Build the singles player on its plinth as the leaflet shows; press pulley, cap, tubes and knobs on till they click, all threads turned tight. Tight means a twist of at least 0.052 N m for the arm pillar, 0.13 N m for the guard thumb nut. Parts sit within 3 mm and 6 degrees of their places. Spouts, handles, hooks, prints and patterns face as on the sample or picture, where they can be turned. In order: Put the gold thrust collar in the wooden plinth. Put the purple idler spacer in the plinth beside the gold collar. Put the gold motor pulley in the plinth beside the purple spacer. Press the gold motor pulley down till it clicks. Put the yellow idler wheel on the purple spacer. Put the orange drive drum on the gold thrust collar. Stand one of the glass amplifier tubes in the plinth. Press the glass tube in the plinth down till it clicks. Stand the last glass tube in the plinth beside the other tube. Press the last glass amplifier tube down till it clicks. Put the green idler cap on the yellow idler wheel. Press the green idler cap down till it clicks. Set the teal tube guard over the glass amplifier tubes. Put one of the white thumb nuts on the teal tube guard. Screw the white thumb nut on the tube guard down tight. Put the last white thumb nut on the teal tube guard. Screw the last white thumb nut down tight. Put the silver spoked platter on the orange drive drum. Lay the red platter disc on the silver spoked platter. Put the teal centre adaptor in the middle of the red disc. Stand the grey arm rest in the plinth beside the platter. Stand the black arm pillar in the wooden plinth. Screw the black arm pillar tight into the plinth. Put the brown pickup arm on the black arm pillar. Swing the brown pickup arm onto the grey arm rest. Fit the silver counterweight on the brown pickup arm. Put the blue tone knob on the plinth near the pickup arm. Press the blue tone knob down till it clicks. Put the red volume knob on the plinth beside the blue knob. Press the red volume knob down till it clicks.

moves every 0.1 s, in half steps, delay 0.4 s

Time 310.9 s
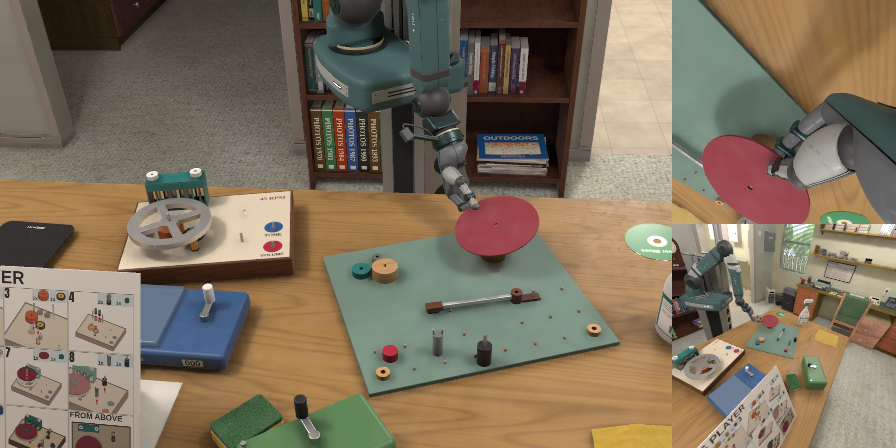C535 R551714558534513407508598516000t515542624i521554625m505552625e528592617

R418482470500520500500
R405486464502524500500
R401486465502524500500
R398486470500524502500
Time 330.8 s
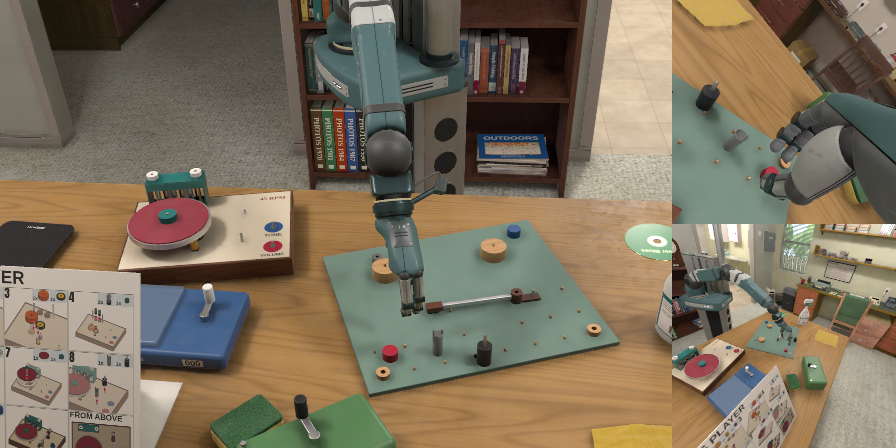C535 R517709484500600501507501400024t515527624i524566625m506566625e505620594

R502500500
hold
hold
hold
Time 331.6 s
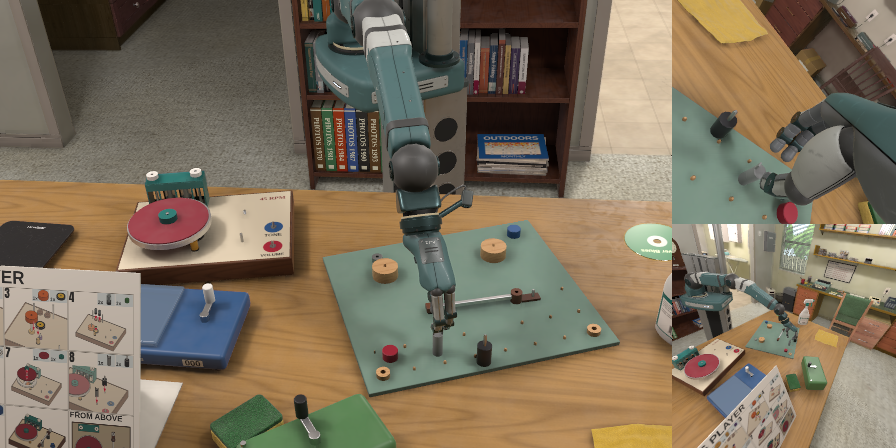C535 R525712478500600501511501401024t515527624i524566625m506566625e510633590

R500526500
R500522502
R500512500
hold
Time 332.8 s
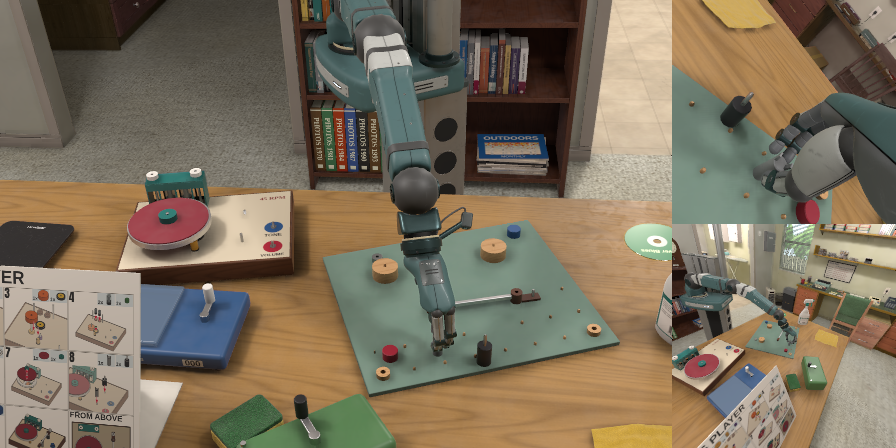C535 R526722478500600500511500401017t515531624i524563625m506563625e510641589

Rt500501500i500499500m500499500
Rt501509497i499498499m500496498
Rt502515495i498496498m500493497
Rt501513496
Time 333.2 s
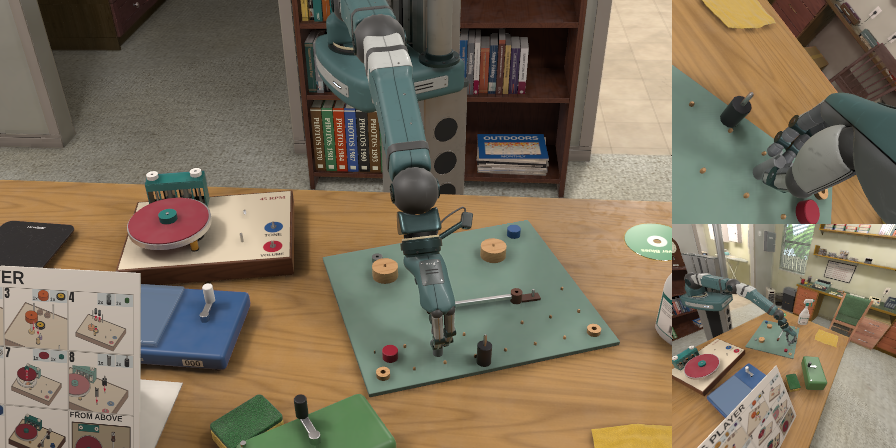C535 R526722478500600500511500401011t515533625i524559625m506559626e510641589

Rt501513496i499494498
hold
Rt501512496
hold
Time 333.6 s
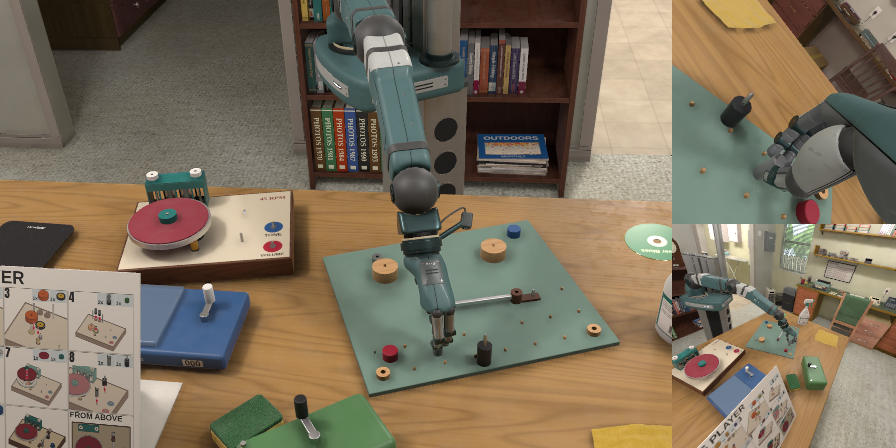C535 R526722478500600500511500401009t515535624i524559625m506558625e510641589

R498496502
R497476505
R491456508498502500500
R474450522498504500500
R453456540500506500500
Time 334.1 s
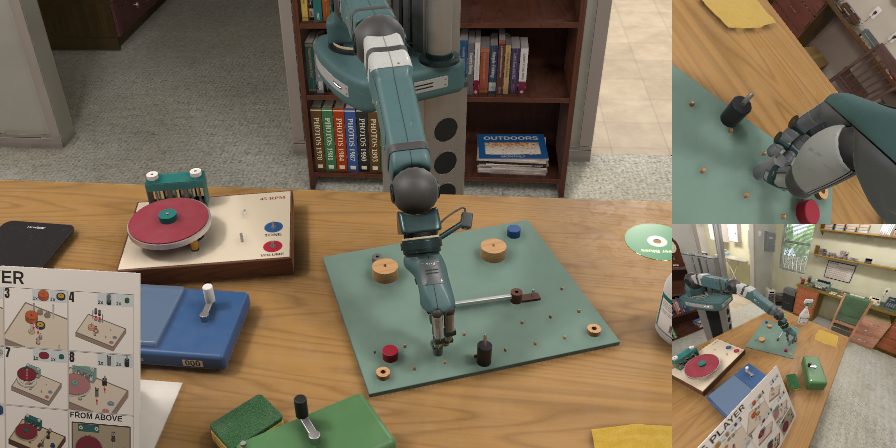C535 R526722478500600500511500401009t515535624i524558625m507559625e510641589

R432468557502510500500
R422480567502512500500t501513496m499493497
R417484572502512500500t501514495i498493497m499492496
R415486572502512500500t501516495i498492497m499491496
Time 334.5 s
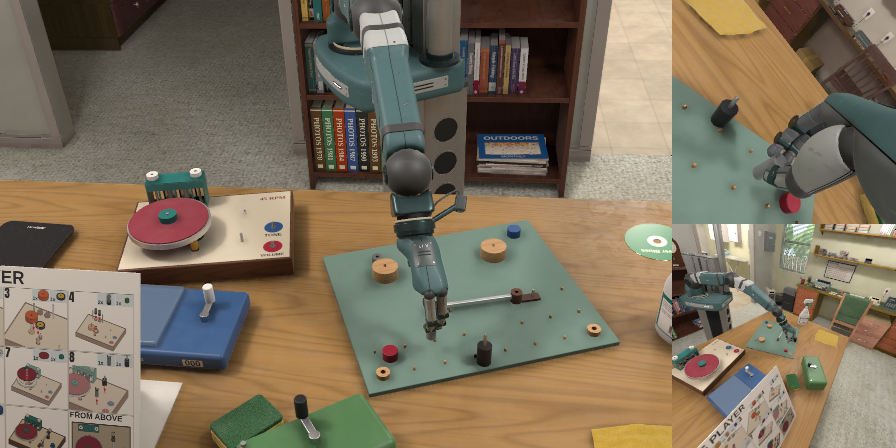C535 R520713483500600499508499400009t515535624i524558625m507559625e507625592

R414488570500514500500t501517494
R414488570502514500500
R412486571502514500500i499492497
R412486571502516500500
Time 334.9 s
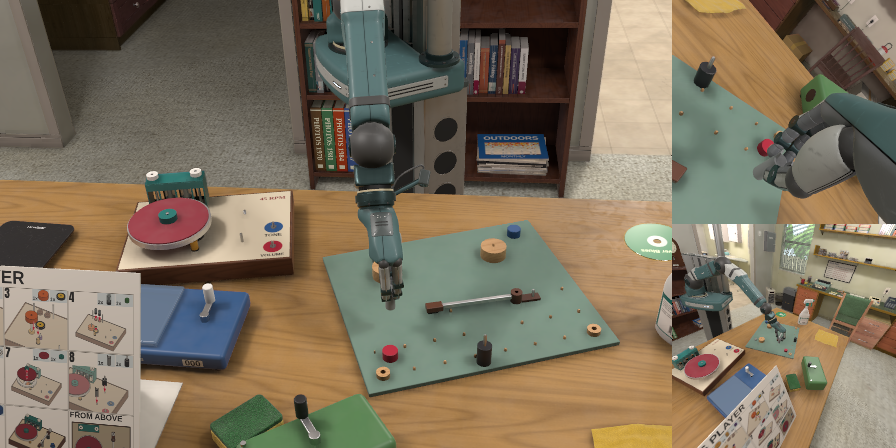C535 R505709496500600500500500400008t515535624i524558625m506558625e502610598

R414488570502516500500
R415488572502516500500
R415486572500518500500
R412486571500518500500
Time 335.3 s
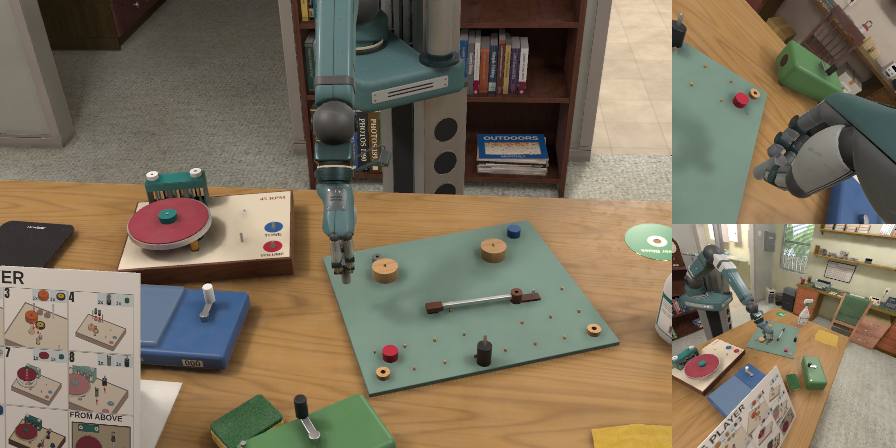C535 R485706513500600499487499401008t515535624i524558625m506558625e492595608

R412488571502518502500
R412488571502518500500
R413486573502520500500
R412488571500520500500
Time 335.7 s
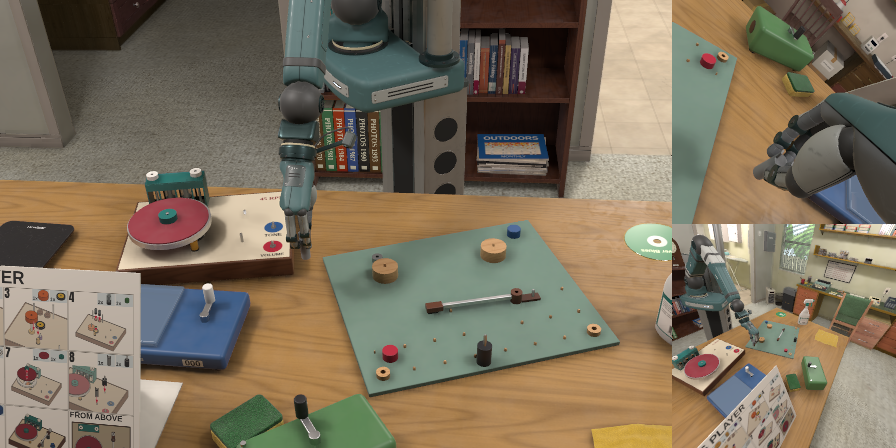C535 R469704526500600499476499403008t515535624i524558625m506558625e487589614

R419498565500520500500
R430512557502518500500
R455528538
R477536517500504502500t500511496i498495498m500494497
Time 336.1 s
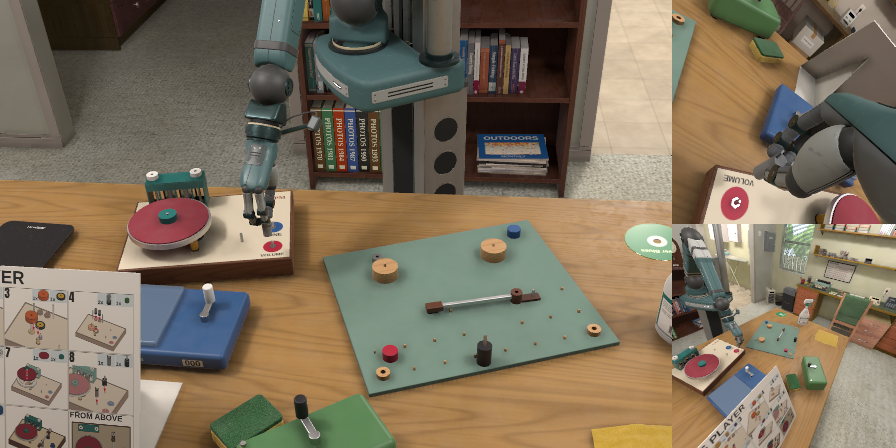C535 R451701541500600500462500408008t515535624i524558625m506558625e481583623

R491524506
hold
Rm500494498
hold
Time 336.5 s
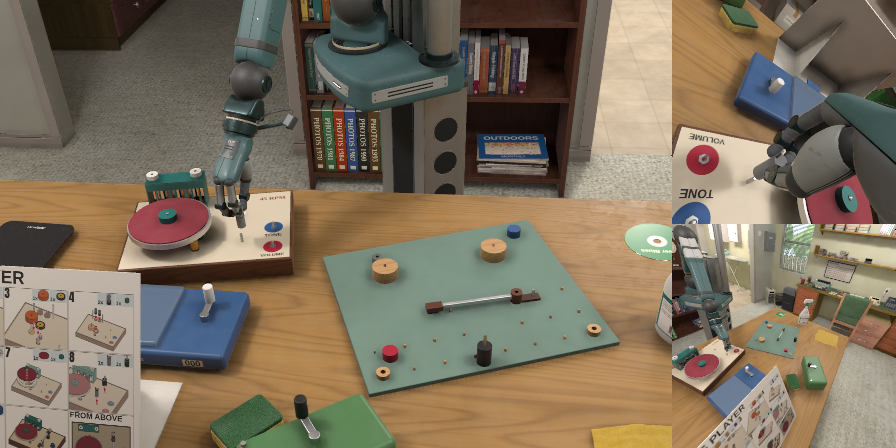C535 R439705551500600500453500412008t515535624i524558625m506558625e476582627

hold
R500500500
hold
R502500502496498503500
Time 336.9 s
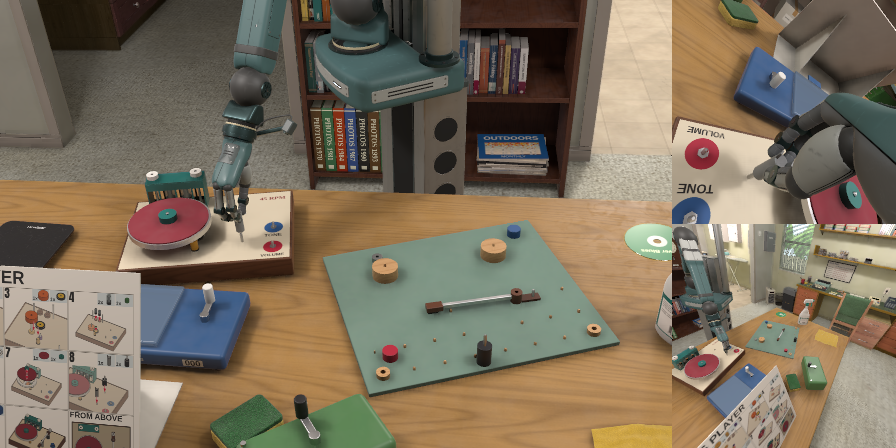C535 R439707552500600500452500412008t515535624i523558625m506558625e474584625

R502500502495496505500
R502500502497496505500
R500500500496498503500
hold
R500504500500500500500
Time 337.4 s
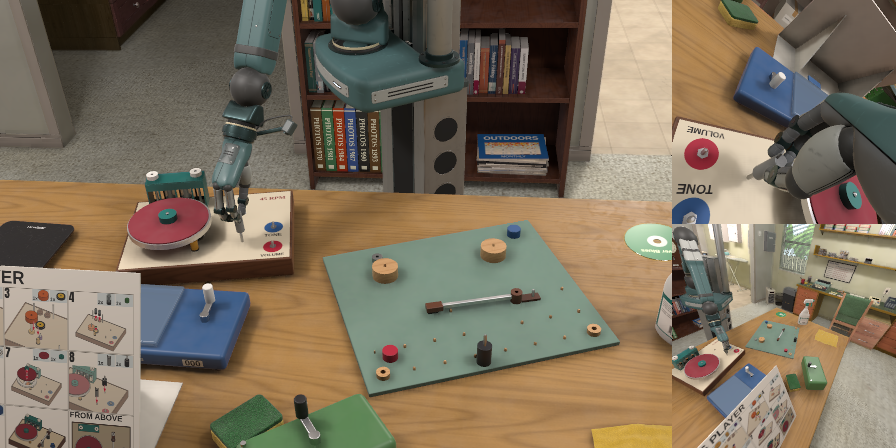C535 R439707552499600499453499412008t515535624i523558625m506558625e474584625

R500510500
R500514500
R500518500
R500524502
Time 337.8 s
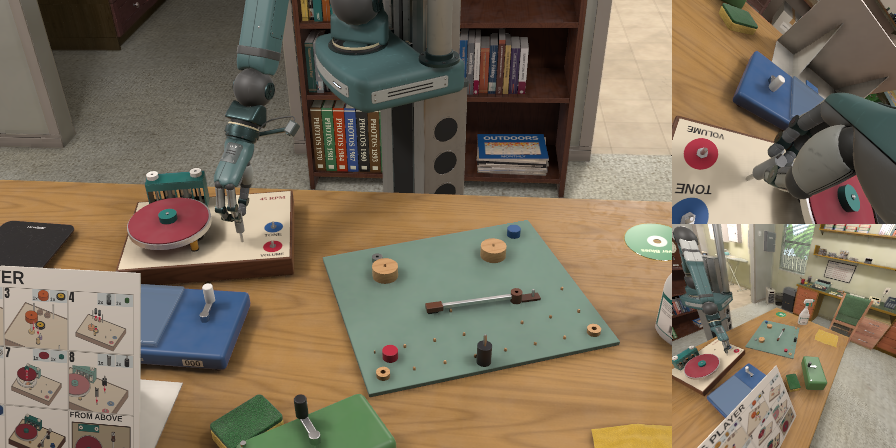C535 R439707552496600497454495411008t515535624i523558625m506558625e474583625

R500530502t500512497i499494498m500493497
R500526500t500514496i499493498
R500516500t500516495i499492498m500492496
R500508500t500517494i499492497m500491496
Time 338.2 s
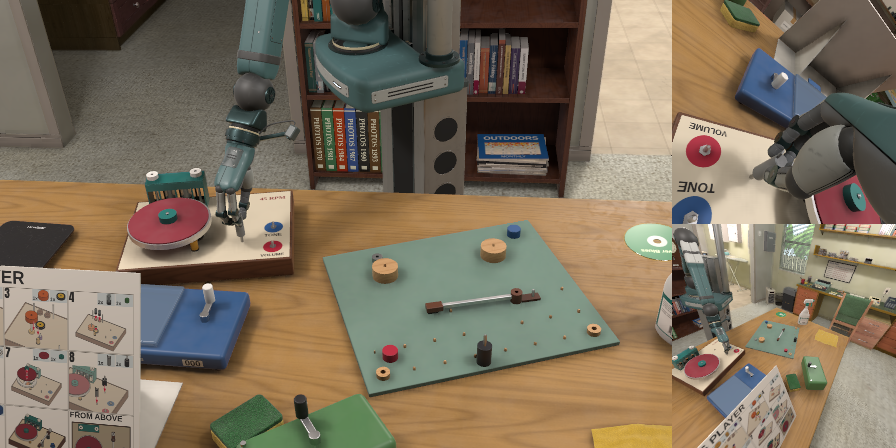C535 R439709552497600497454496411008t515535624i523558625m506558625e474585624

hold
Rt501517494
R500504500502496502500
R502502500507490505500
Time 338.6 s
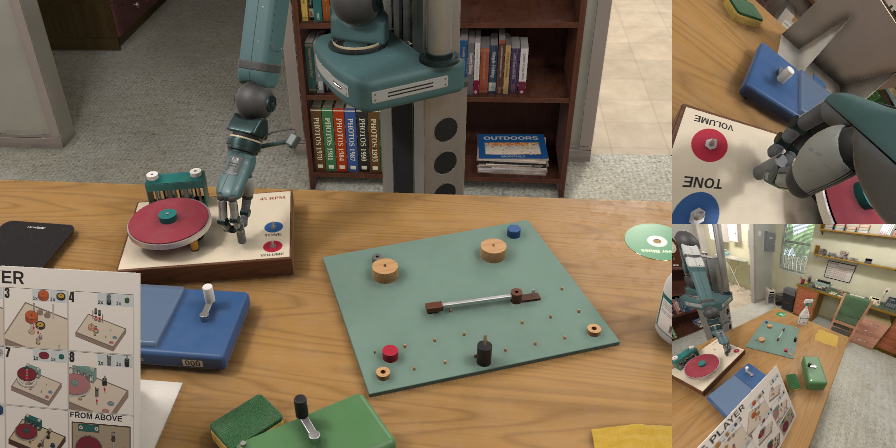C535 R439713552497600497454496411008t515535624i524558625m506558625e472587622

R502502498512484508500
R504502497513476512500
R504502499509472516500
R504502499506470521500
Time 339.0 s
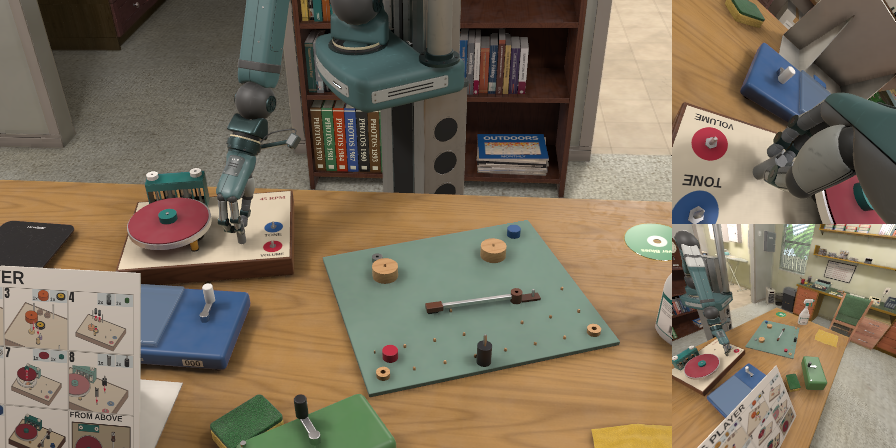C535 R439713552496600498456496410008t515535624i524557625m507558625e472587622

R504502501506470521500
R504502501504470522500
R504502501503470524500
R502504502503472524500
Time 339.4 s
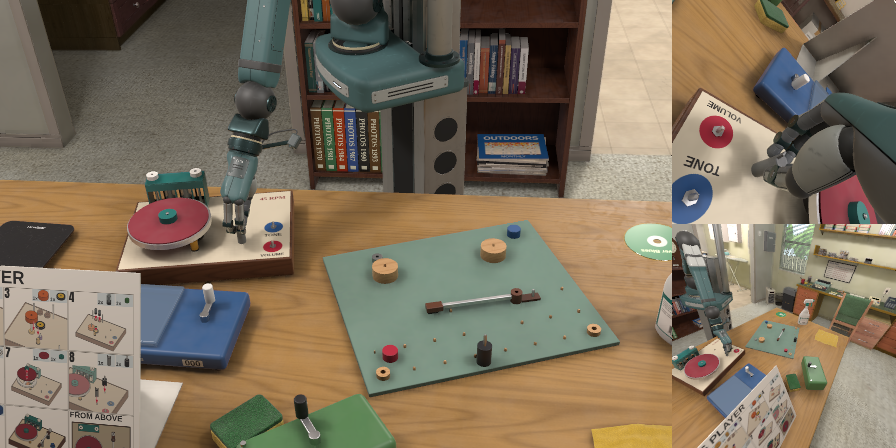C535 R439713552485599504473500404008t515535624i524557624m507558625e473587621

R502504502501472524500
R503504504499474525500
R502504502498478523500
R500504502499484516500
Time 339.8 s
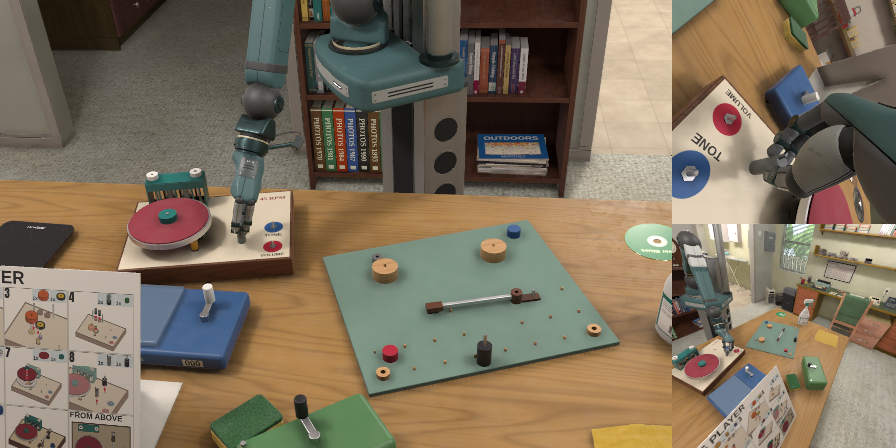C535 R439713552468595501494500400008t515535624i524557624m507558625e474587621

R498502500500490510500t500509497i499497499m499495497
R498502500t500501500i500500501m500500499
Rt500498500i500502500m500502500
Rt500496500i500504500m501504500
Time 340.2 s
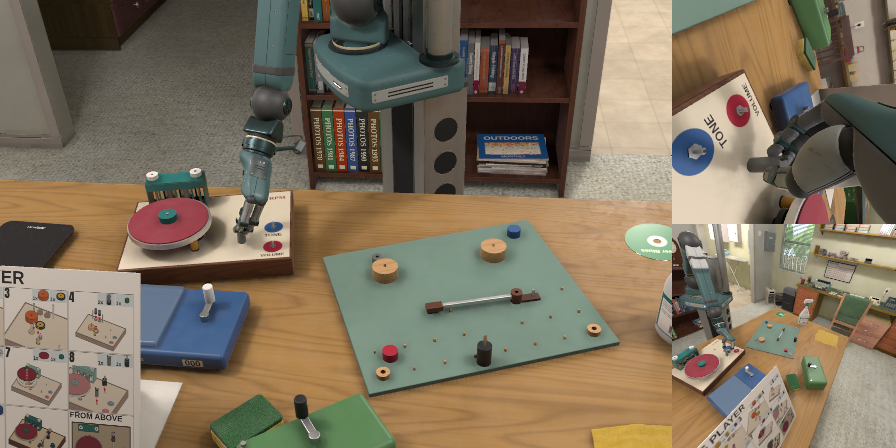C535 R440713552453588494511499401008t515535624i524557624m507558626e475587620

Rt500495500i500506500m500507500
Ri500508501
Rt500498500i500504501m500503500
hold
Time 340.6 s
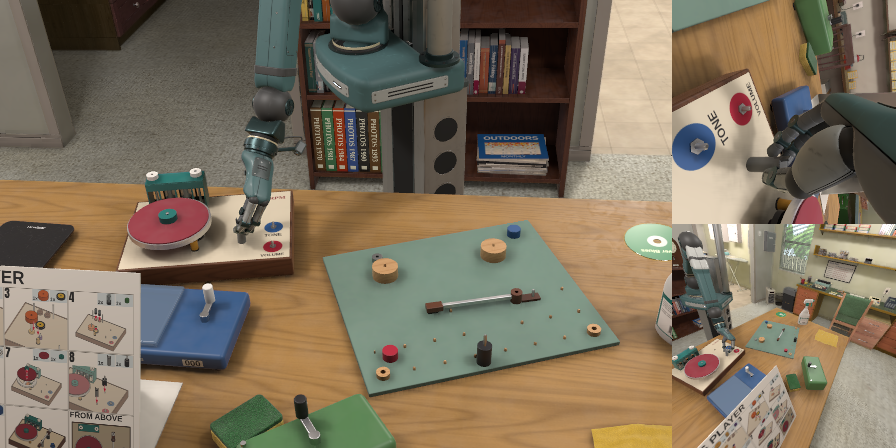C535 R440713552451587493514500401012t515532624i524558625m506560626e475588620

R500500500500502498500
R498498498500508492500
R496496499501516484500
R495494497502522479500
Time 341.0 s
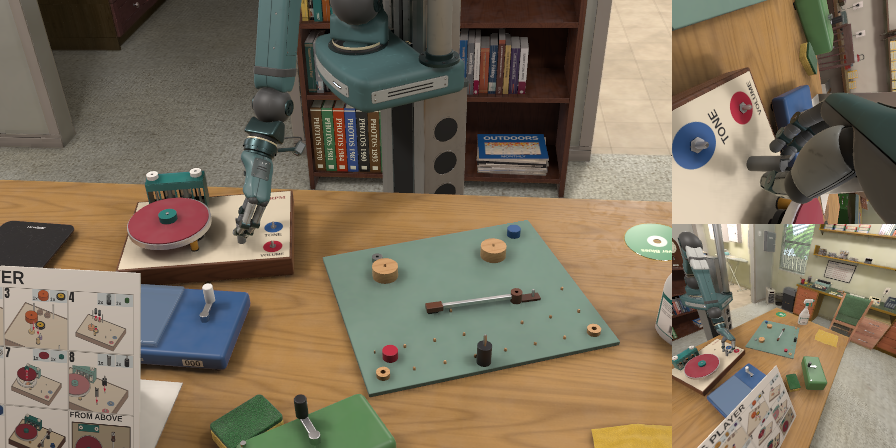C535 R439714552451587493514500401022t515529624i524566625m507566626e475588620

R495496497501524475500
R496498499499526476500
R496498499497528476500
R496498499497528476500
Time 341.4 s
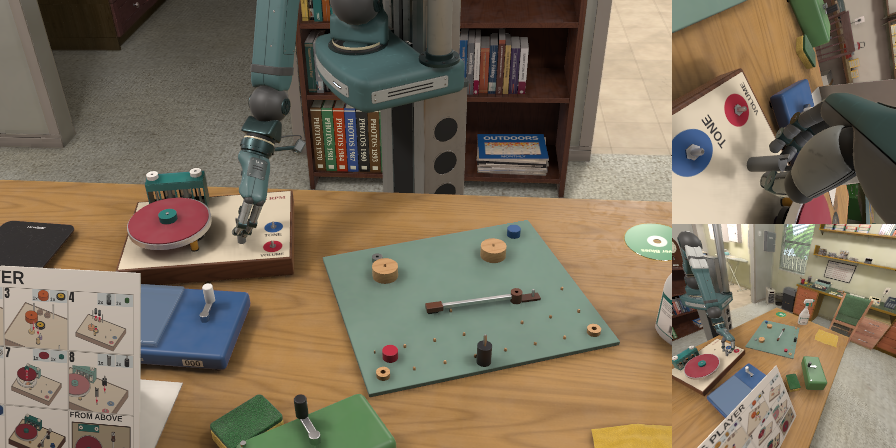C535 R439713552458591497506500400022t515529624i524565625m507566626e475587620

R496498499496530478500
R496500501496530478500
R496500503494530479500
R494498501492530481500
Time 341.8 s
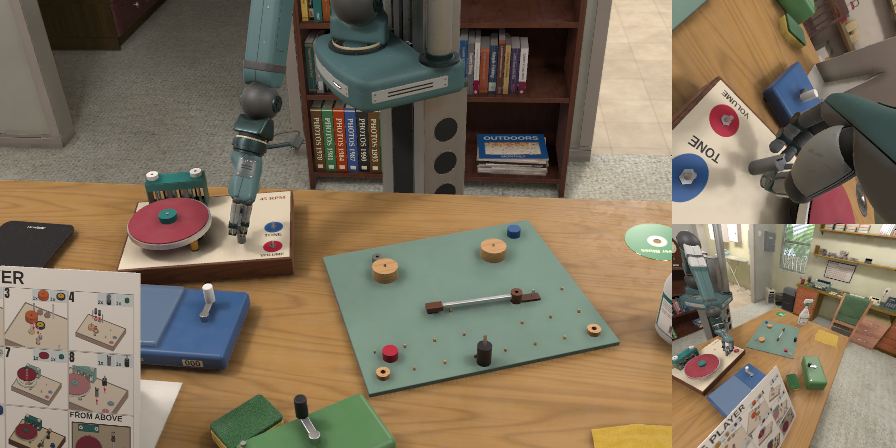C535 R439713551475597503486500401022t515529624i524565625m507566626e474587621

R494498501492530481500
R496500501490530482500
R496500503490530482500
R497500505488530482500
